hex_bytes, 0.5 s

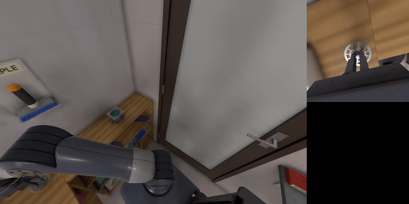R -568 638 85, 0 100 0, 60 0 80, 12. Base. Camera 700, 0 70 72, 100 0 0

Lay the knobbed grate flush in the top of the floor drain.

71BD8573C800800800FFF800800800
